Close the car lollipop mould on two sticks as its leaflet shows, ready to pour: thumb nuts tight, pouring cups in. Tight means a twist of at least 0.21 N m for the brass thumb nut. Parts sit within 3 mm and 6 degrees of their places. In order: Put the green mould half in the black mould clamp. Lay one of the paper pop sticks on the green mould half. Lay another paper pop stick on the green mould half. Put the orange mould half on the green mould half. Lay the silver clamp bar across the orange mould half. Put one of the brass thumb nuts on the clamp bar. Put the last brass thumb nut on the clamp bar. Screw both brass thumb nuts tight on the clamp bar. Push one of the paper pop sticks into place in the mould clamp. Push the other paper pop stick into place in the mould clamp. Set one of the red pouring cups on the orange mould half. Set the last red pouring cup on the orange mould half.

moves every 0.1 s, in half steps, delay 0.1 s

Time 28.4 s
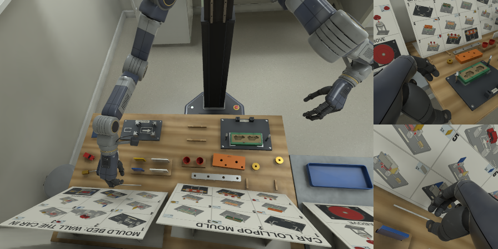C560 R410690297499600490489490401013t515533624i523561626m506560626r490541566l479539560e425649405 L593667355441581506529514595066t515493624i524413625m506413625r490460566l479461559e577588357

R507498489
hold
hold
hold
R499512503
R499524503
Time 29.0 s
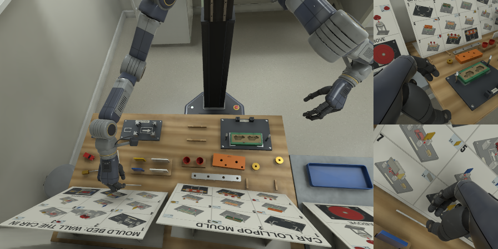C560 R411690296499599489494489401013t515533624i523561626m506560626r490541566l479539560e424648404 L594667355441581506529514595066t515493624i524413625m506413625r490460566l479461559e577588357

R501534502
R501540502
R501538504
R501528504
R501518502
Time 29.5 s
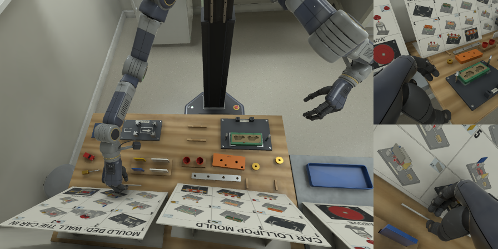C560 R411699296499599490494490401013t515533624i523561626m506560626r490541566l479539560e426649403 L593667355441581506529514595066t515493624i524413625m506413625r490460566l479461559e577588357

R501512502500498500500
hold
hold
Rm500503501
hold
Rt500504500i500495500m500498501
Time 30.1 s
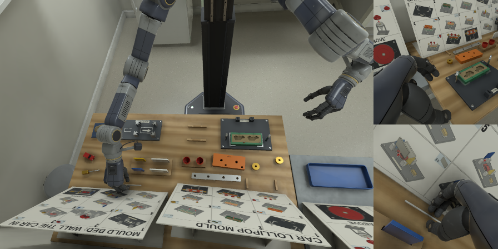C560 R411702296500599489495489401012t515533624i523561626m506559625r490541566l479539560e427649403 L594667355441581506529514595066t515493624i524413625m506413625r490460566l479461559e577589357

Rt500505500i500494500m500496500
R500500500i500494500m500495500
Rt500505500i500493500m500494500
R499500503t500505500m500495500
R491500511e492500507
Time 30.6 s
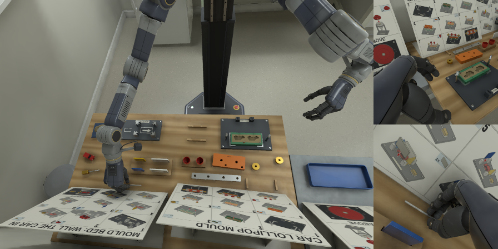C560 R411702295500599490495490401000t515538624i524553626m506553626r490541566l479539560e427649403 L594667355441581506529514595066t515493624i524413625m506413625r490460566l479461559e577589357

R485500520t500501499i500498499e489502512
R480500523t500505498i499497498m500496498r500500499l500500499
R480500521t500504499i499498499m500497499r500500497l501500497
R480498521i499496499
R480498521t501507498i499495499m500497499r500500497l501500497
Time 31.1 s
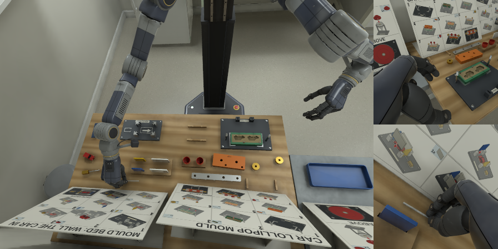C560 R407702299500599489495489401000t515541624i523550625m506550625r490541565l479539558e425650406 L594667355441581506529514595066t515493624i524413625m506413625r490460566l479461559e577589357

R482500521r500500497l500500498
R483500518l500500498
R491498511t501506498i499498499r500500497l500501498
Rr500501498
Rl500501499
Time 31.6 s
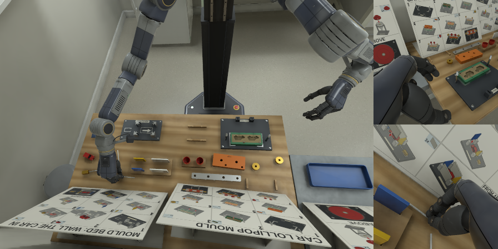C560 R402702304500599489495489401000t515541624i523549625m507550625r490540560l479539555e424651410 L593667355441581506529514595066t515493624i524413625m506413625r490460566l479461559e577589357

Rr500501499l500501499
Ri501502501
Rt501503498i501503500m500501499r500500501l500500501
Rt501497500i500502499m500506500r500499504l501499504
Rt500493500i500510500m500510500l500499503
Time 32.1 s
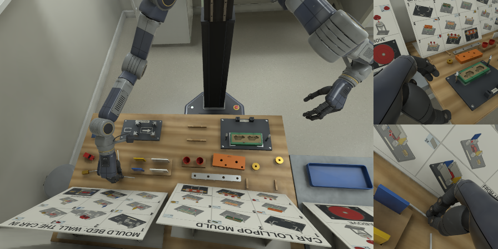C560 R402702304500599489495489401000t515541624i524549625m507551625r490541560l478541554e424651410 L593667355441581506529514595066t515493624i524413625m506413625r490460566l479461559e577589357

Rt500493501i500510500
Rr500500502l500500502
Rt500496500
Rt500497500i500501500r500500502
Rr500500502l500500501
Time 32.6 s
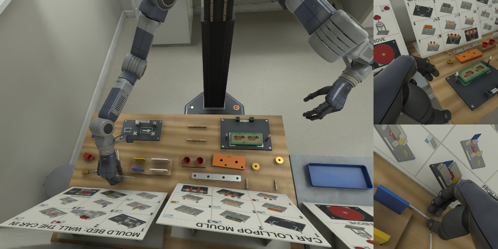C560 R402702304500599489495489401011t515534624i524560626m507560625r490541564l479540558e424651410 L594667355441581506529514595066t515493624i524413625m506413625r490460566l479461559e577589357

Rt500498501
R501496502l500500501
R501486502
R501472502502500499500l500499501
R503456497508500499500t500501500
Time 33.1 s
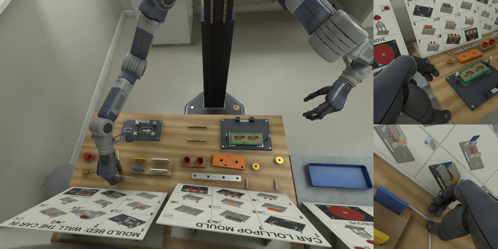C560 R403700304500599490495490401013t515532625i524560625m507560625r490541566l478540559e424651410 L593667355441581506529514595066t515493624i524413625m506413625r490460566l479461559e577589357

R506448494513500500500
R508454493513500500500l501500500
R506466498510500499500
R504480499506500500500
hold
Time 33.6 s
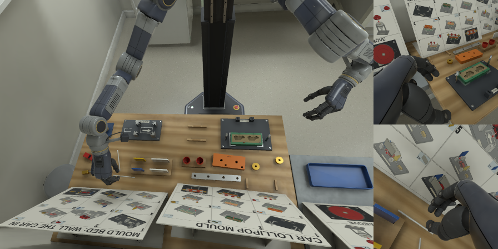C560 R404689303500600499495500400012t515533625i524560625m507560625r490541566l479539560e421646405 L594667355441581506529514595066t515493624i524413625m506413625r490460566l479461559e577589357

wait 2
Ri500501500
Rt500496501i500507502m499497498
Rt500482502i499522503m498487485
Rt500467501i497534501m499483467
Rt500462498i494535497m501488458
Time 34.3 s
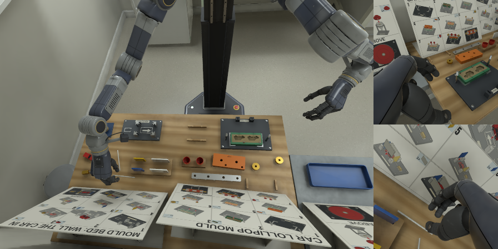C560 R404689302500600500495500400026t515522627i523575628m505550615r490541566l479539560e420645404 L593667355441581506529514595066t515493624i524413625m506413625r490460566l479461559e577589357

Rt500472496i494523495m501497467
Ri495511496
hold
hold
hold
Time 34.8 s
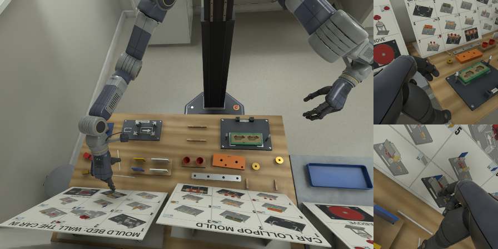C560 R404689302500600500495500400072t515488623i516606623m506543575r490541566l479539560e420645404 L593667355441581506529514595066t515493624i524413625m506413625r490460566l479461559e577589357

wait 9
R501500504t500503501i499498501
R501502504t500514501i499484501
R501506504500502500500t501516500i500482497
R501506502i500486495
R501506502t500508494i501488484
R499506503t500511486i501489486
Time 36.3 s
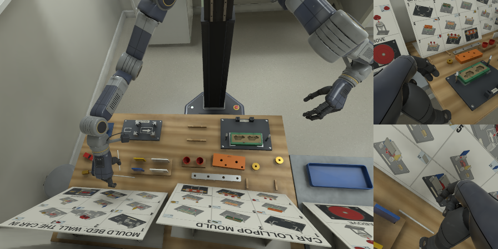C560 R404691303500600500494500400045t516504623i515586620m506543575r490541566l479539560e421646404 L593667355441581506529514595066t515493624i524413625m506413625r490460566l479461559e577589357

R501506504500502500500t500511485i501490490
R501506504t501511488i501490497
R501506502498502501500t501511495i501488500
R501508502t501510498i501490500
R501506504t501510500i500495500
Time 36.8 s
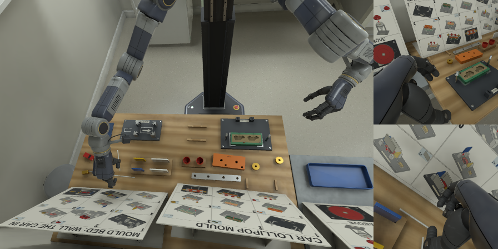C560 R404693303500600500493500400018t516522607i517567608m506543574r490541566l479539560e422647405 L593667355441581506529514595066t515493624i524413625m506413625r490460566l479461559e577589357

R501506504500502500500i500497500
R501506504t501505500
R501508504t500496499i501497499m500501499l500500499
R501506502500502500500t500498500i500499500m500501500l499500500
R501506502t500499499i500499499l499500500
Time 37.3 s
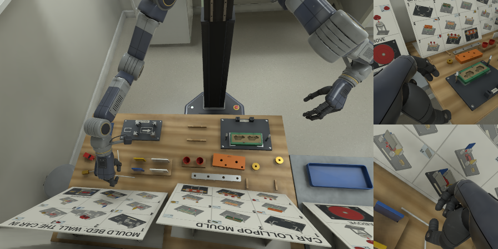C560 R404695303500600500491500400009t517528606i518562608m506543574r490541566l479539559e422647405 L593667355441581506529514595066t515493624i524413625m506413625r490460566l479461559e577589357

R501506504t500503499i500497499m500500498r500500498l500500499
R501506504t500501500i500500499m500500501r499500500l501500500
R501506502500502500500t500502500i500498500m500500499l501500499
R501508504t500501501i500502501m500500502r500500501l500500501
R501506504m500500501
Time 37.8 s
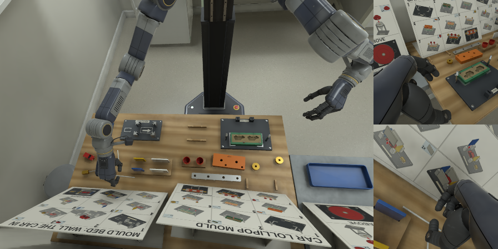C560 R404697303500600500490500400007t517530606i518561607m506543573r490540565l479539559e423648405 L593667355441581506529514595066t515493624i524413625m506413625r490460566l479461559e577589357

R501506502500502500500
R501506502
R501506504
R501508504
R501510504500502500500
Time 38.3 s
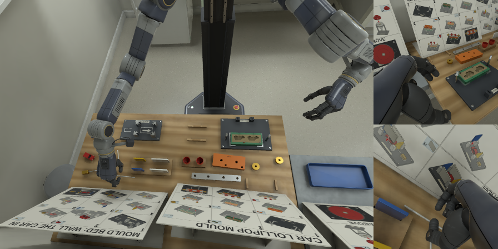C560 R404699304500600500489500401007t517531607i518563608m506543574r490541566l478539560e423648405 L593667355441581506529514595066t515493624i524413625m506413625r490460566l479461559e577589357

R501512504
R501522502500502500500
R501532502
R501528502
R501518502
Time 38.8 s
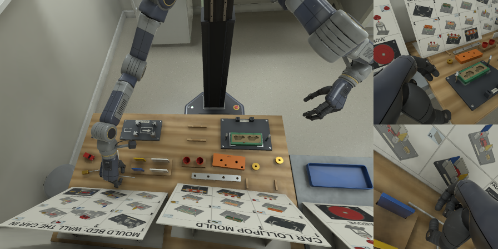C560 R404705304500600501487501401007t517531607i518563608m506543574r490541566l478539560e425649405 L593667355441581506529514595066t515493624i524413625m506413625r490460566l479461559e577589357

hold
R501504504
hold
R501504504500500500500
Ri499501501
Rt500504500i500496501
Rt500505500
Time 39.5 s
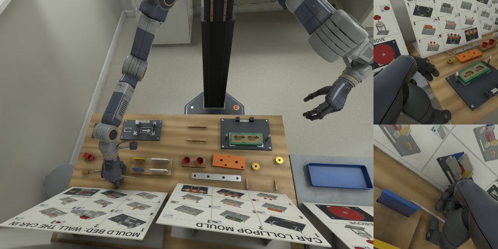C560 R404707304500600500487500401007t517531606i518562607m506543574r490541566l478539560e425649405 L594667355441581506529514595066t515493624i524413625m506413625r490460566l479461559e577589357

Ri500495500
Ri500495500
Rt500501500i500495500
Rt500501500i500496500
Rt500502500i500496500
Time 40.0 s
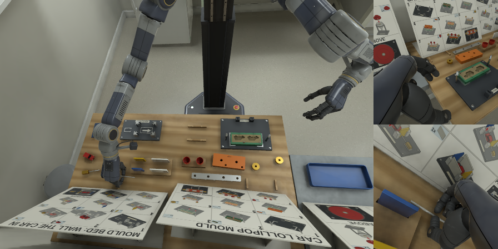C560 R404707303500600499487499401000t517536606i519556607m506543574r490541566l478539560e425649405 L594667355441581506529514595066t515493624i524413625m506413625r490460566l479461559e577589357

Rt500503500i500496500
Rt500503500
Rt500504500
Rt500501499i500499500
Rt501503498i501497498m500500497r500500498l501500498
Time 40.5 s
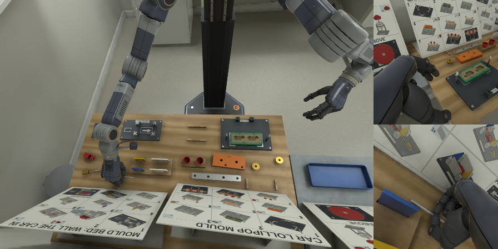C560 R404707304500600499487499401000t517539607i519553608m506543574r490541566l478539560e425649405 L594667355441581506529514595066t515493624i524413625m506413625r490460566l479461559e577589357

R499502504r500500497
R501494504i501496498m500500497l501501497e492496501
R501480504m500500497r500500497e490494501
R499462503m500500497r500500497l500500498
R499446503m500500497r500500497l500500498
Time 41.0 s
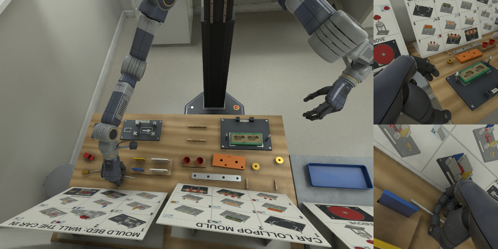C560 R404704304500600500487500401000t518539606i520552607m506543570r490541562l479540556e424649406 L593667355441581506529514595066t515493624i524413625m506413625r490460566l479461559e577588357

R501422502
R508404504m500500497r500501498l500501498
R534412514500490500500
R564432523500478500500
R590462531502470499500m500501499r499501498l500501498e504514518
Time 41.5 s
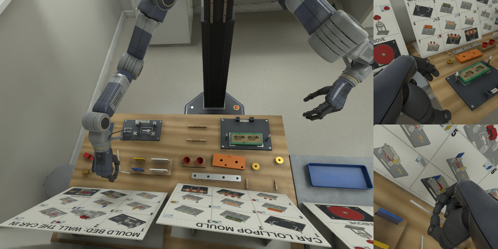C560 R407685305500600499490499400000t518539606i520552607m506544566r490541559l479540554e421648407 L593667355441581506529514595066t515493624i524413625m506413625r490460566l479461559e577589357

R609488536502466499500e511520522
R616500538501462497500
R616500538499462498500
R616500538500462500500
R614500538502462499500
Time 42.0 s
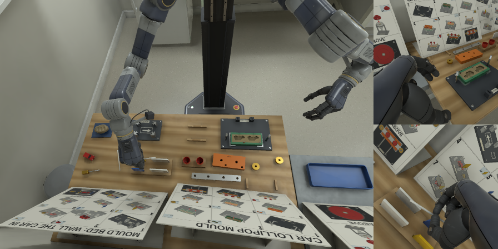C560 R439680315500600499526499403000t518539606i520552607m506544565r490542557l478541552e427655413 L594667355441581506529514595066t515493624i524413625m506413625r490460566l479461559e577589357

R614500538502464499500
R614500538499464498500e515508499
R614498538499464498500
R612498539500464500500
R612500539502462499500
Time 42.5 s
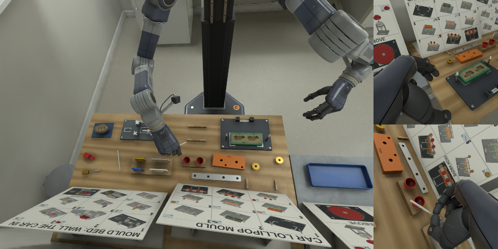C560 R467680324500600499554499416000t518539606i520552607m506544565r490542557l478541552e431657414 L594667355441581506529514595066t515493624i524413625m506413625r490460566l479461559e577589357

R611500537502462499500
R613498537499464498500
R614498538499464498500e517490467
R612498539500464500500e519486460
R611498537500464500500e525484454
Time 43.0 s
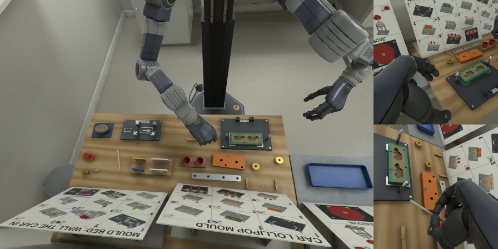C560 R502680335500600500582500443000t518539606i520552607m506544565r490542557l478541552e437656405 L594667355441581506529514595066t515493624i524413625m506413625r490460566l479461559e577588357

R612500539499464498500e531484452
R611500537499464498500
R611498537499464498500
R609500538499464498500
R600514535499468498500
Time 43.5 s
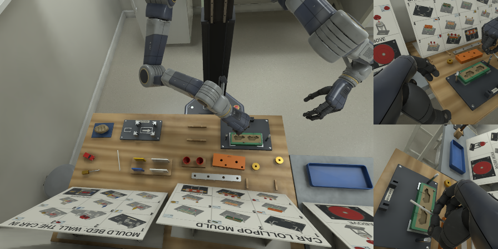C560 R530680344500600500596500472000t518539606i520552607m506544565r490542557l478541552e446651394 L594667355441581506529514595066t515493624i524413625m506413625r490460566l479461559e577589357

R583532529499472498500
R548552518499484498500
R515562508
R499554503499500498500
R496536501
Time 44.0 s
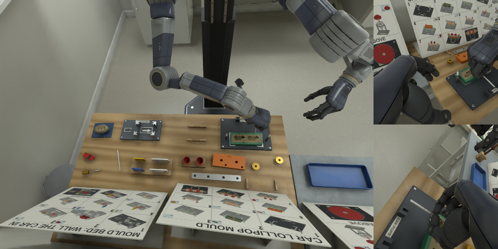C560 R549692350500600500600500492000t518539606i520553607m506544565r490542557l478541552e457651390 L594667355441581506529514595066t515493624i524413625m506413625r490460566l479461559e577589357

R496518501
hold
hold
hold
hold
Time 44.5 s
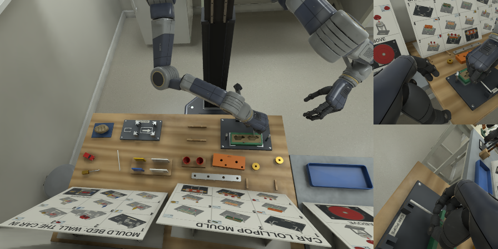C560 R549696350500600500600500492000t518539606i520553607m506544565r490542557l478541552e457652391 L594667355441581506529514595066t515493624i524413625m506413625r490460566l479461559e577589357

hold
R497498503
hold
R496498501
Re498492492
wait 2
R499502503504498499500
